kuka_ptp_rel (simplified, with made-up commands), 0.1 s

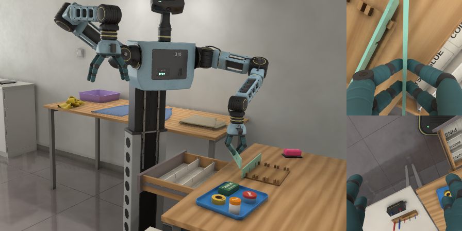R joints 16 125 -5 112 -54 89 105, 358 -404 1253, 0 0 -100, 0 100 0, 112, tips 19 -66 131, 19 66 131, -19 66 131, -19 -66 131. L joints 84 46 -115 107 -106 63 -53, 422 180 912, 4 0 -100, -50 -86 -2, 0, tips 19 8 130, 19 -7 131, -19 -7 130, -19 8 130. Torso joints 820. Base. Camera 1585 -885 1411, -83 52 -22, 52 85 5

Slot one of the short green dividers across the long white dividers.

L: PTP_REL {A1 -1.21, A2 -1.74, A3 0.12, A4 0.93, A5 -1.95, A6 0.60, A7 7.41}
